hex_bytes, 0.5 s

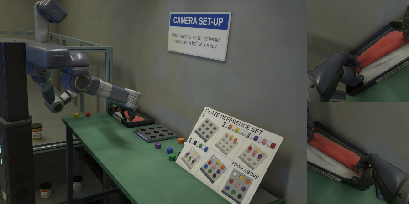R -121 584 1746, 11 98 15, 87 -17 46, 18, tips 16 29 124, 25 62 125, 6 62 125, -10 41 63, -21 39 59. L -215 582 1926, 19 98 2, -87 18 -46, 23, tips 16 -26 125, 24 -63 125, 7 -65 126, -10 -41 63, -21 -39 59. Base. Camera 627, 2 26 97, 100 -6 0

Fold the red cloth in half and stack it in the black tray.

81E8506BC8987F780AA9B7E97ED7FE7FD83D7FE80384B8008017FE82380080080080F7A86C677780B7F5AAA7F17F67FE8027C87FD7FD7D17FC8017FF824800800800800800800
